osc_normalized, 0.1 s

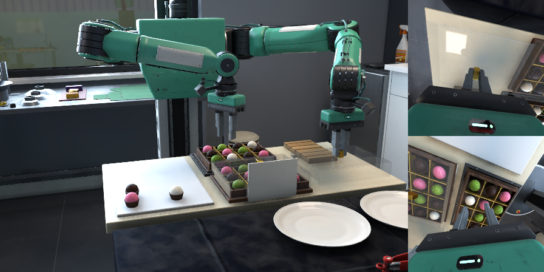R 539 64 865, 1 0 -100, -84 -54 -1, 39. L 682 359 828, 0 -1 -100, 6 -100 1, 14. Base. Camera 1707 -236 1205, -94 19 -28, 20 98 -2

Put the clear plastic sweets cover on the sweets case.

[-0.017, -0.138, 0.034, 0.000, 0.000, 0.000, 0.30, -0.021, -0.026, 0.122, 0.000, 0.000, 0.000, 1.00, 0.000, 0.000, 0.000]
